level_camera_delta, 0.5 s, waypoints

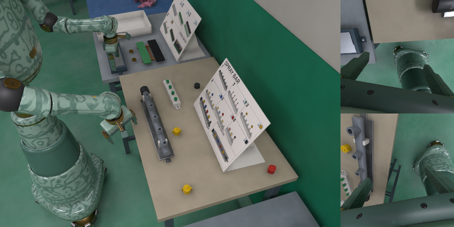R -213 843 716, 6 96 27, -73 22 -64, 110. L -312 856 1207, 0 100 0, 0 0 -100, 110. Base. Camera 1023, -2 72 69, 100 3 0

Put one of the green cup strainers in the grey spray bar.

R511482412469483504500 L500500500
